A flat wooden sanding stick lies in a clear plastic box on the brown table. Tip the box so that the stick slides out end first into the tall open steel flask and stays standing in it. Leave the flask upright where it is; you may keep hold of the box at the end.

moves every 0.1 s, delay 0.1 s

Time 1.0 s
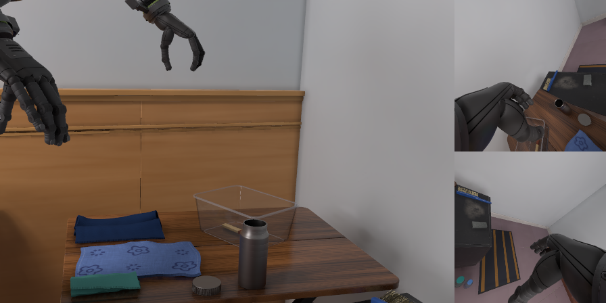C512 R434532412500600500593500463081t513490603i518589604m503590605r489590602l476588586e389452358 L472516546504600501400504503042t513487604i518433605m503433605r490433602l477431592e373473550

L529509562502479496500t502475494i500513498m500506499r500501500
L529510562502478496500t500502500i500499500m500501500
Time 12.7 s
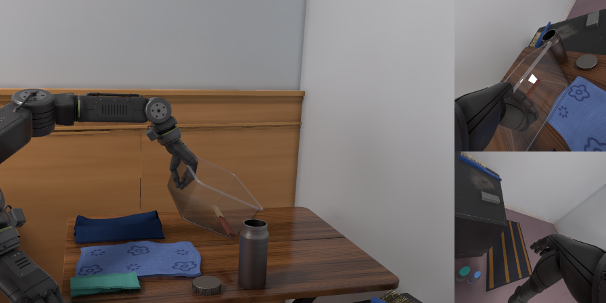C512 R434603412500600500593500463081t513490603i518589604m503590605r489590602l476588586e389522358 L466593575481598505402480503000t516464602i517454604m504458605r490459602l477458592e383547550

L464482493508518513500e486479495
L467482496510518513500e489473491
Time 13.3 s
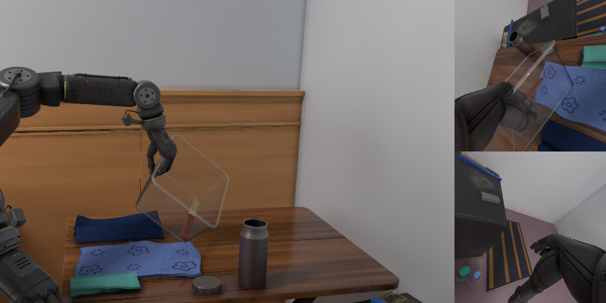C512 R434603412500600500593500463081t513490603i518589604m503590605r489590602l476588586e389522358 L451585574465589530413457525000t515464603i517454604m504457606r490460602l477458592e376535547

L495483506519513506500
L500482507519513504500
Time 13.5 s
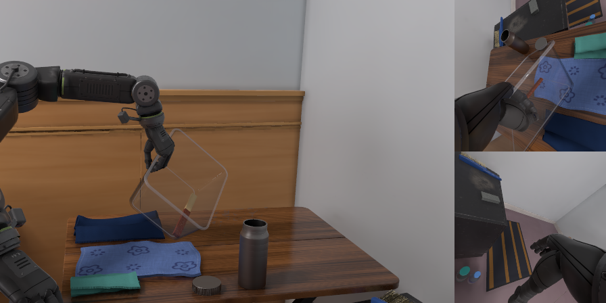C512 R434603412500600500593500463081t513490603i518589604m503590605r489590602l476588586e389522358 L449582576464583542418451527000t515464603i517454604m504457605r490460602l477458592e376532545

L506482507520512502500
L512482508520512500500
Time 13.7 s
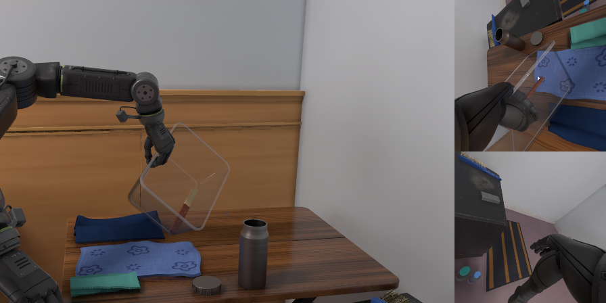C512 R434603412500600500593500463081t513490603i518589604m503590605r489590602l476588586e389522358 L450578578466575556421444527000t515464603i517454604m504457606r490460602l477458592e376528543

L517482508520512498500
L522482508520513496500
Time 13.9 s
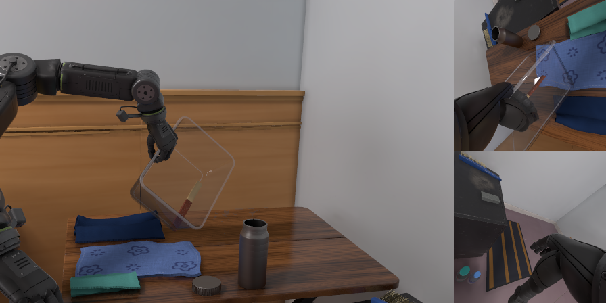C512 R434603412500600500593500463081t513490603i518589604m503590605r489590602l476588586e389522358 L452576579469570564423442526000t515464603i517454604m504457606r490460602l477458592e376528543

L525482507519513494500
L528481506519514493500e507494495
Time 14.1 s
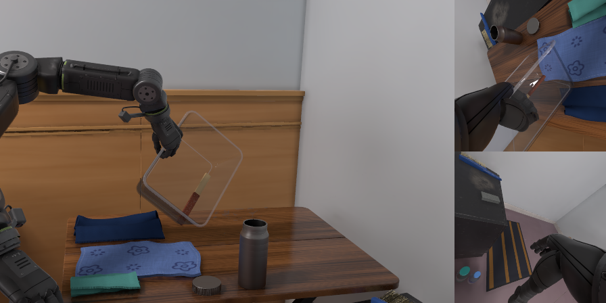C512 R434603412500600500593500463081t513490603i518589604m503590605r489590602l476588586e389522358 L456573581476563574424441525000t515464603i517454604m504457606r489460602l477458592e377526542

L530481505518514491500e507496496
L532481504517515490500e506498498
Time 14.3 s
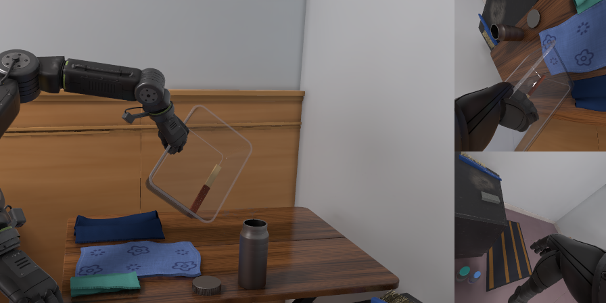C512 R434603413500600500593500463081t513490603i518589604m503590605r489590602l476588586e389522358 L461570583484555582423441525000t515464603i517454604m504457606r489459602l477458592e378526541

L533482502515516488500e505502500
L533481500514516488500
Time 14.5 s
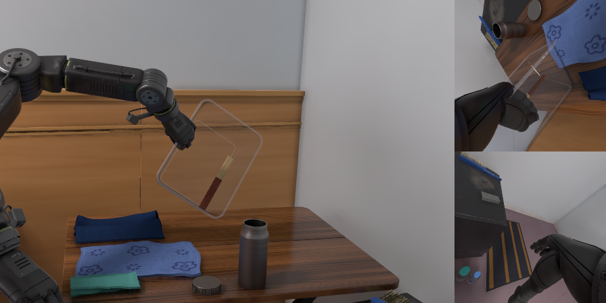C512 R434603412500600500593500463081t513490603i518589604m503590605r489590602l476588586e389522358 L467567584494548588422443526000t515464603i517454604m504457606r489459602l477458592e380525540

L533481498513517487500
L532481497511517487500
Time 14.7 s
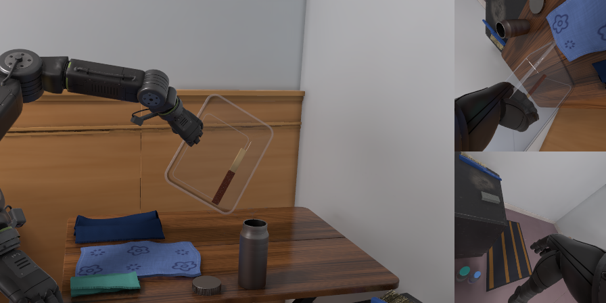C512 R434603412500600500593500463081t513490603i518589604m503590605r489590602l476588586e389522358 L474563584508539592421446530000t515464603i517454604m504457606r489459602l477458592e381526541

L529483495509517487500
L525485495508515488500
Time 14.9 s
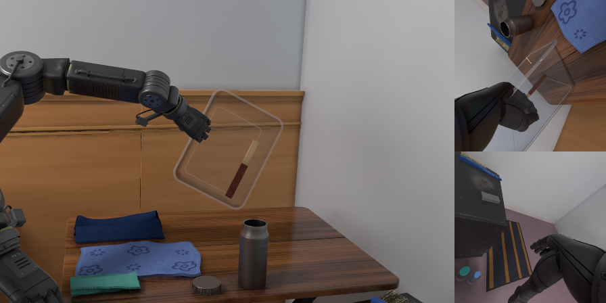C512 R434603412500600500593500463081t513490603i518589604m503590605r489590602l476588586e389522358 L480560583519533592421450535000t515464603i517454604m504457606r489459602l477458592e381527542

L520486494506513489500
L516488494504511491500
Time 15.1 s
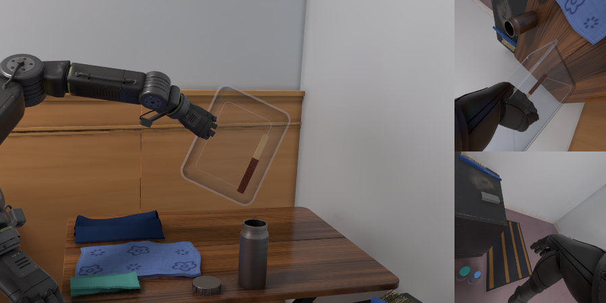C512 R434603413500600500593500463081t513490603i518589604m503590605r489590602l476588586e389522358 L483558582526529592421452538000t515464603i517454604m504457606r489459602l477458592e381528542

L512491495503509493500
L508493496502507495500
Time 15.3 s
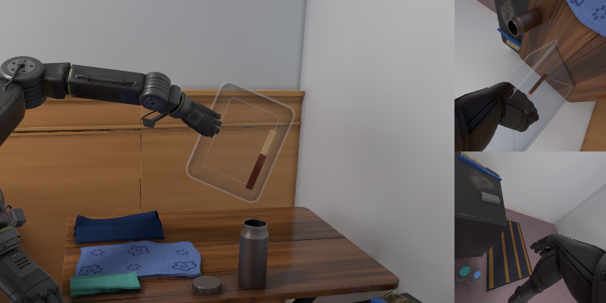C512 R434603412500600500593500463081t513490603i518589604m503590605r489590602l476588586e389522358 L487557581533526591421455542000t515464603i517454604m504457606r489459602l477458592e381529543

L505495497502505496500
L503496498
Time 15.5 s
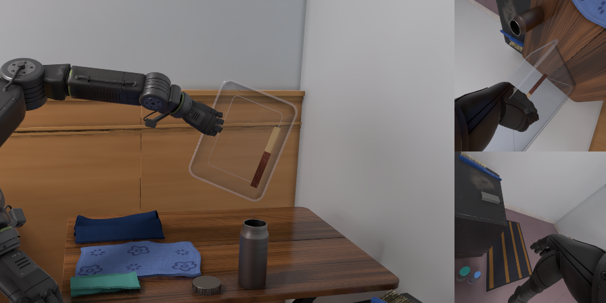C512 R434603412500600500593500463081t513490603i518589604m503590605r489590602l476588586e389522358 L488556581538524590422457544000t515464603i517454604m504457606r489459602l477458592e381530543

hold
hold
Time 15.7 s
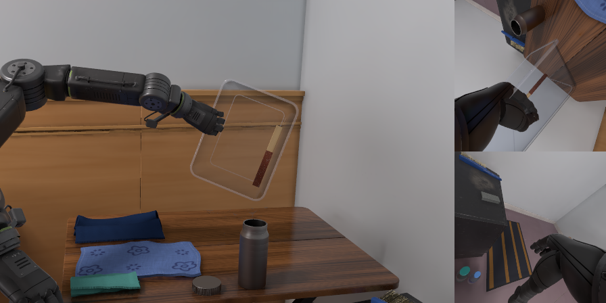C512 R434603412500600500593500463081t513490603i518589604m503590605r489590602l476588586e389522358 L489555581539523589422457545000t515464603i517454604m504457606r489459602l477458592e381530544

L499498499t494471482i499518490m500514491
hold
hold
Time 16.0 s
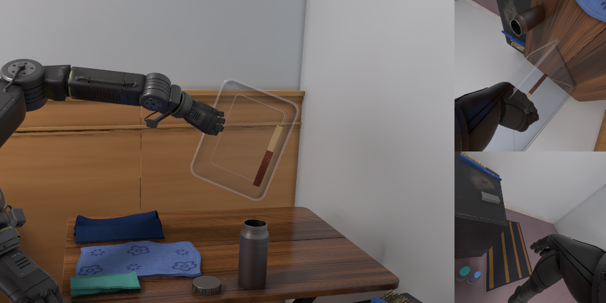C512 R434603412500600500593500463081t513490603i518589604m503590605r489590602l476588586e389522358 L489555581539523589422457545000t515464603i517454604m504457606r489459602l477458592e381530544

L498498495501501497500
L497498490503503496500
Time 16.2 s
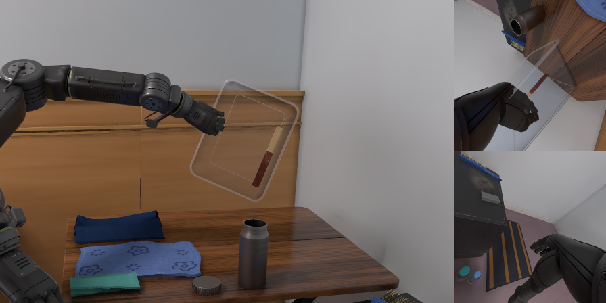C512 R434603412500600500593500463081t513490603i518589604m503590605r489590602l476588586e389522358 L489555581539523589422457545000t515464603i518454604m504457606r489458602l477457592e381530544

L496499487504504495500
L496499486505504495500
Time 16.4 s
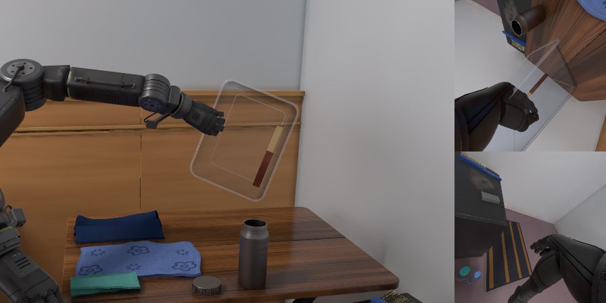C512 R434603413500600500593500463081t513490603i518589604m503590605r489590602l476588586e389522358 L489555579542520589422458546000t515464603i518454604m504457606r489458602l477457592e379530544

L496499486505503495500
L497499486505503495500
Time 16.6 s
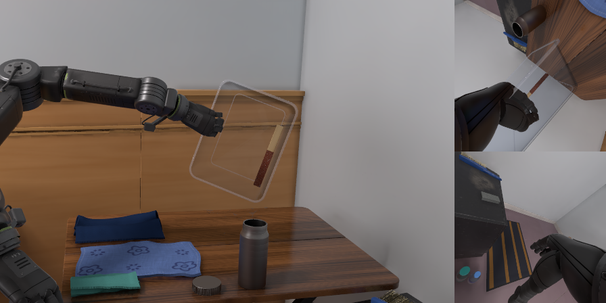C512 R434603412500600500593500463081t513490603i518589604m503590605r489590602l476588586e389522358 L488555577543517588422459547000t515464603i518454604m504457606r489458602l477457592e378531544

L497498487505502496500
L498496489505501498500
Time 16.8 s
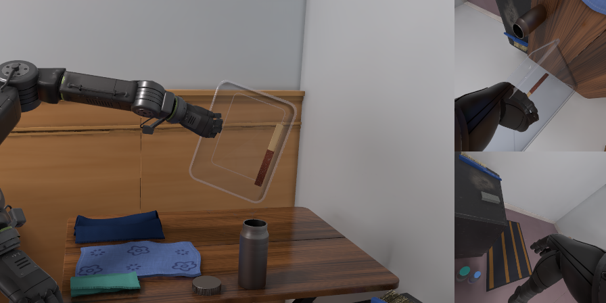C512 R434603412500600500593500463081t513490603i518589604m503590605r489590602l476588586e389522358 L488555574546513588421460547000t515464603i518454604m504457606r489458602l477457592e376532545

L498496491505500499500
L498495492505500499500
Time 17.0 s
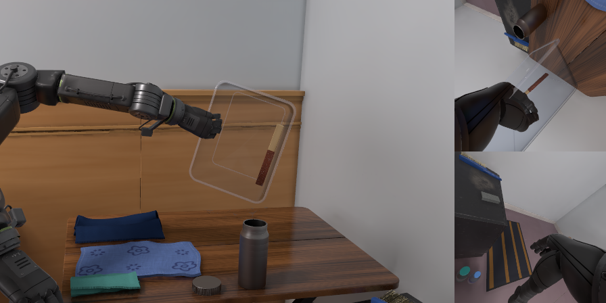C512 R434603413500600500593500463081t513490603i518589604m503590605r489590602l476588586e389522358 L488554573546510588421459546000t515464603i518454604m504457606r489458602l477457592e376532545

L498496493505500499500
L498496493504500499500
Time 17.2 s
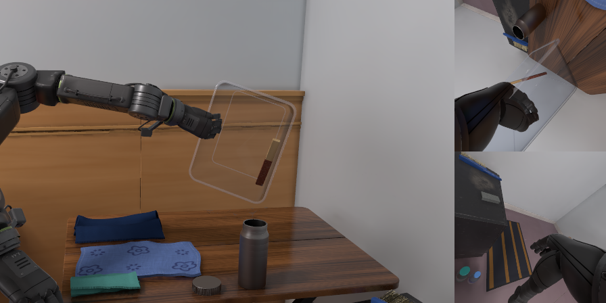C512 R434603412500600500593500463081t513490603i518589604m503590605r489590602l476588586e389522358 L488554571546507588421458545000t515464603i518454604m504457606r489458602l477457592e376533545

L498496493504500499500
L498496494504500499500m501515490l501502499
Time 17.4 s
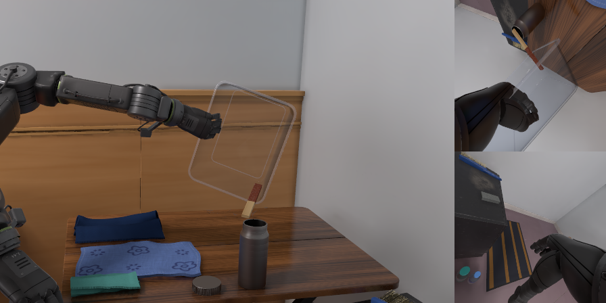C512 R434603412500600500593500463081t513490603i518589604m503590605r489590602l476588586e389522358 L488554571546505588421457544000t515464603i518454604m504457606r489458603l477457592e376533545

L498497494504500499500
L499497494504500499500
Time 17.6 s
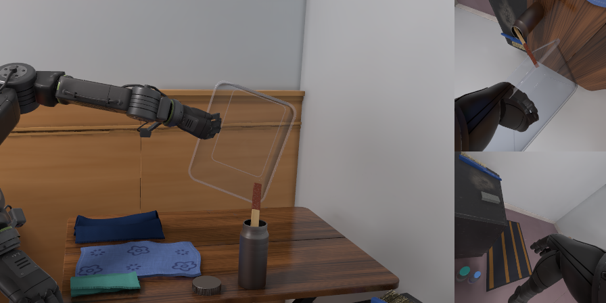C512 R434603412500600500593500463081t513490603i518589604m503590605r489590602l476588586e389522358 L487553569546503589421456543000t515464603i518454604m503457606r489458602l477458592e376533546

L499497495504500499500
L498497495503500499500
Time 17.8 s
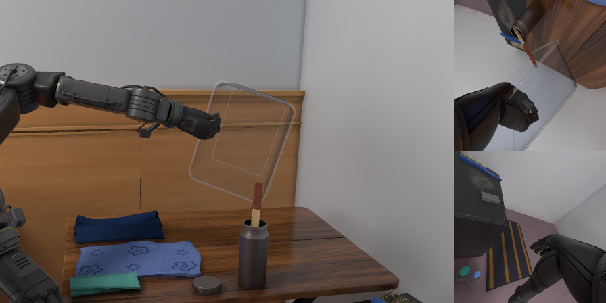C512 R434603412500600500593500463081t513490603i518589604m503590605r489590602l476588586e389522358 L487553569546501589421456542000t515464603i518454604m503457605r489458602l477458591e376533546

hold
hold
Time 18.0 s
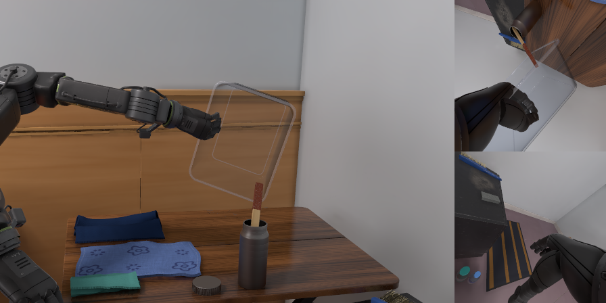C512 R434603412500600500593500463081t513490603i518589604m503590605r489590602l476588586e389522358 L487553568546499589421455541000t515464603i518454604m503457605r489458602l477458591e376533546

L499498499
hold
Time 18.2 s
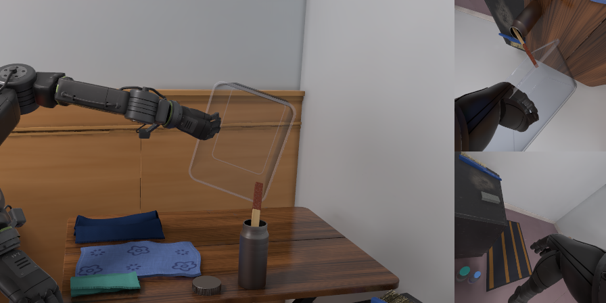C512 R434603412500600500593500463081t513490603i518589604m503590605r489590602l476588586e389522358 L487552568546498589421455541000t515464603i518454604m503457605r489458602l477458591e376533546

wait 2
L498495498
L498492496
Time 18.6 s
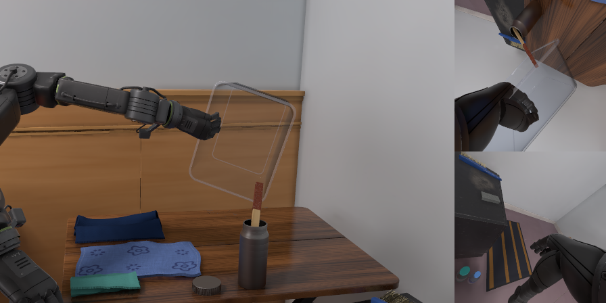C512 R434603413500600500593500463081t513490603i518589604m503590605r489590602l476588586e389522358 L487552567546498589421455541000t515464603i518454604m503457605r489458602l477458591e376533546

L498487493
L497485490
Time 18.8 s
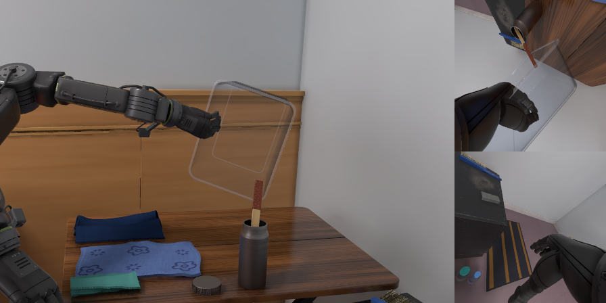C512 R434603413500600500593500463081t513490603i518589604m503590605r489590602l476588586e389522358 L487551567546498589421455541000t515464603i518454604m503457605r489458602l477458591e376533546

L497485488
L496486486
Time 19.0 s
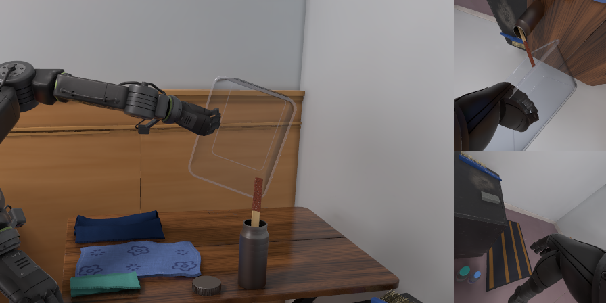C512 R434603412500600500593500463081t513490603i518589604m503590605r489590602l476588586e389522358 L487549565546498589421455541000t515464603i518454604m503457605r489458602l477458591e376532545

L497488484
L496490483
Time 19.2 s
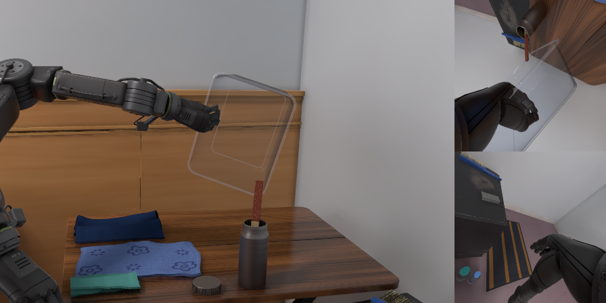C512 R434603412500600500593500463081t513490603i518589604m503590605r489590602l476588586e389522358 L487547563546498589421455541000t515464603i518454604m503457605r489459602l477458591e376530544

L496492482
L496493482
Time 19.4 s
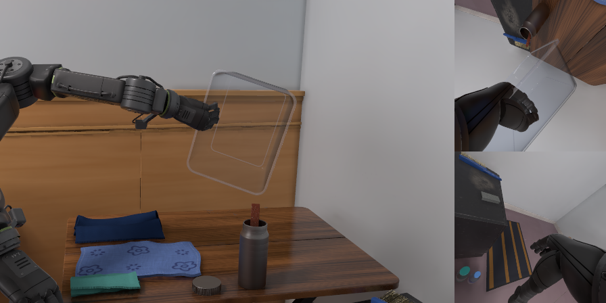C512 R434603412500600500593500463081t513490603i518589604m503590605r489590602l476588586e389522358 L486545560546499589421455541000t515464603i518454604m503457605r489459602l477458591e376529544

L496495482
L496496485
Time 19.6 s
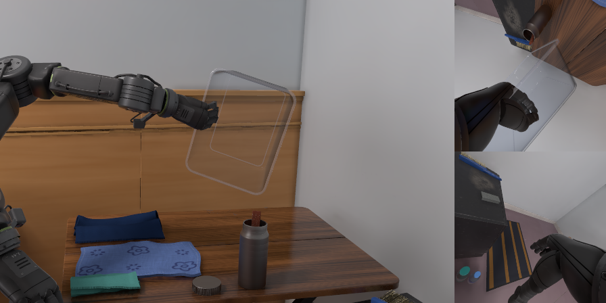C512 R434603412500600500593500463081t513490603i518589604m503590605r489590602l476588586e389522358 L486545557546498589421455541000t515464603i518454604m503457605r489459602l477458591e375529543

L497497487
L497498490t494471481m501515490l499500500
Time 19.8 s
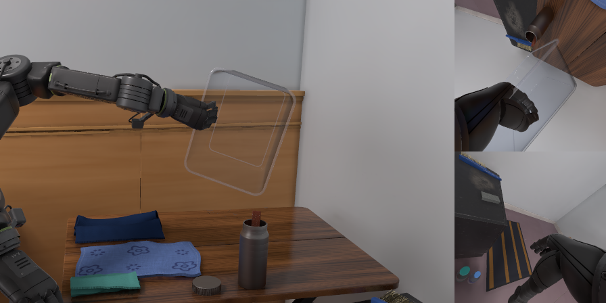C512 R434603412500600500593500463081t513490603i518589604m503590605r489590602l476588586e389522358 L485544555546498589421455541000t515464603i518454604m503457605r489459602l477458591e376528543

hold
hold
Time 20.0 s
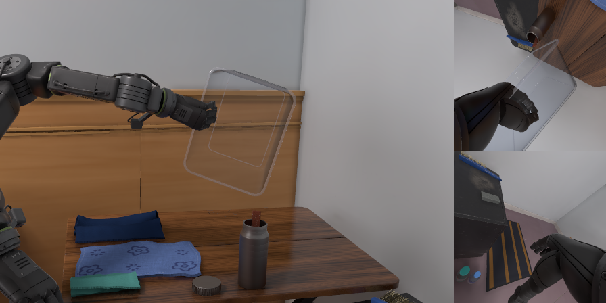C512 R434603412500600500593500463081t513490603i518589604m503590605r489590602l476588586e389522358 L485544553546498589421455541000t515464603i518454604m504457605r489459602l477458591e376528543

Ll501500500
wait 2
L500497511497500499500
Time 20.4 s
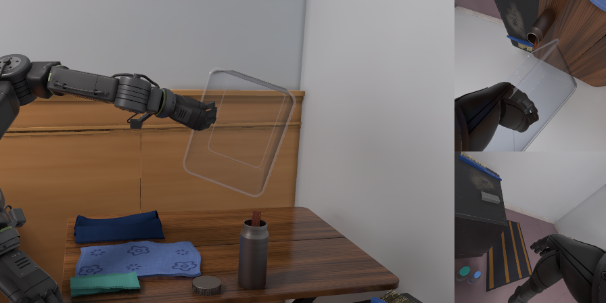C512 R434603412500600500593500463081t513490603i518589604m503590605r489590602l476588586e389522358 L485544553546498589421455541000t514464603i518455604m504457605r489458602l477458592e376528543

L502497524494500500500
L504497539490500500500
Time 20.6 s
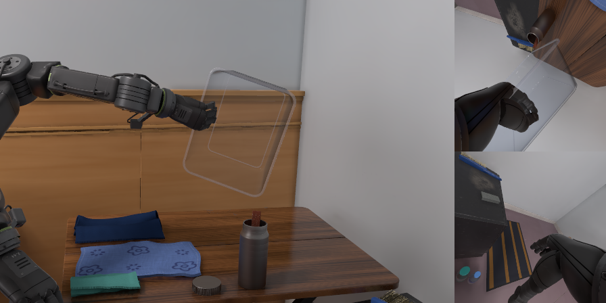C512 R434603412500600500593500463081t513490603i518589604m503590605r489590602l476588586e389522358 L485544554546500589421455541000t514464603i518455604m504457605r489458602l477458592e375528543

L505497549488500501500
L505497555486500501500
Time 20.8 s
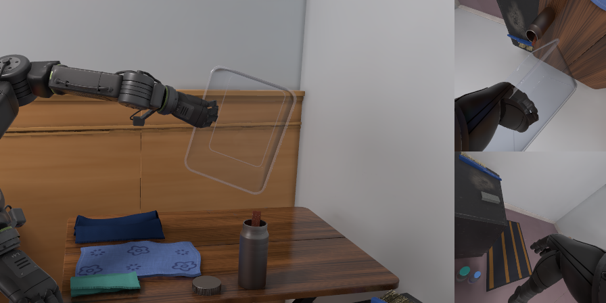C512 R434603412500600500593500463081t513490603i518589604m503590605r489590602l476588586e389522358 L486544561546505589421457544000t514464603i518455604m504457605r489458602l477458592e375529543

L505496557486500501500
L505496553486500500500
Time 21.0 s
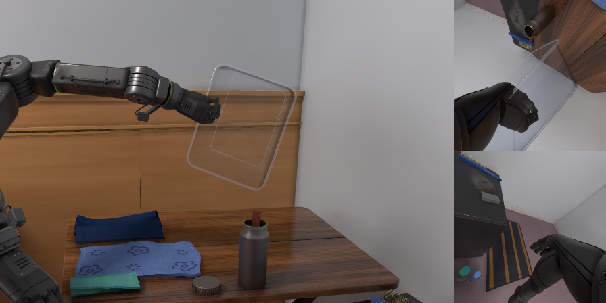C512 R434603413500600500593500463081t513490603i518589604m503590605r489590602l476588586e389522358 L487544571546513588422460547000t514464603i518455604m504457605r489458602l477458592e376529543

L504496546488500500500
L503497536490500500500
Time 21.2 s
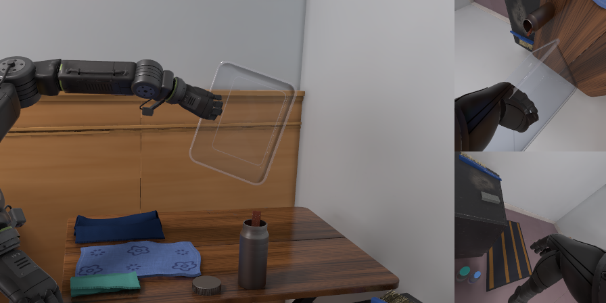C512 R434603412500600500593500463081t513490603i518589604m503590605r489590602l476588586e389522358 L488544578546519587422462550000t514464603i518455604m504457605r489458602l477458592e377530544

L502497527493500500500
L501498516
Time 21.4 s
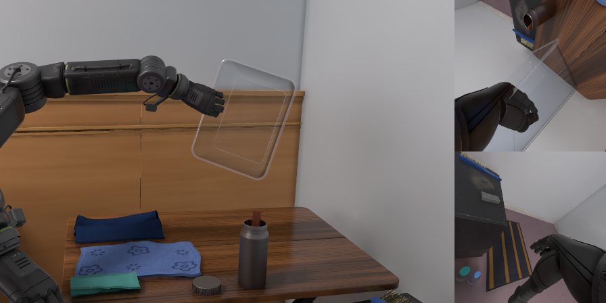C512 R434603413500600500593500463081t513490603i518589604m503590605r489590602l476588586e389522358 L489544585546525585422465552000t514464603i518455604m504457605r489458602l477458592e380533545

hold
hold
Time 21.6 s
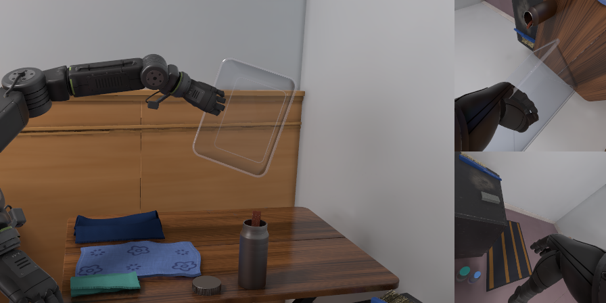C512 R434603413500600500593500463081t513490603i518589604m503590605r489590602l476588586e389522358 L490544588546528584422467553000t514464603i518455604m504457605r489458602l477458592e382535546

hold
L498498499
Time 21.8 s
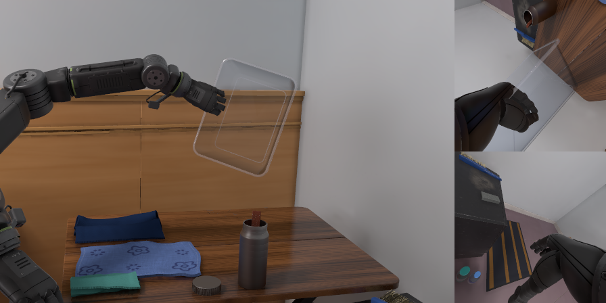C512 R434603412500600500593500463081t513490603i518589604m503590605r489590602l476588586e389522358 L490544589546528584422467553000t514464603i518455604m504457605r489458602l477458592e382536546

hold
hold
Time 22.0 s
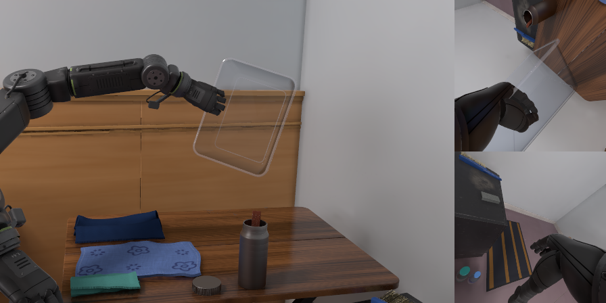C512 R434603412500600500593500463081t513490603i518589604m503590605r489590602l476588586e389522358 L490544589546528584422467553000t514464603i518455604m504457605r489458602l477458592e382536546

hold
hold
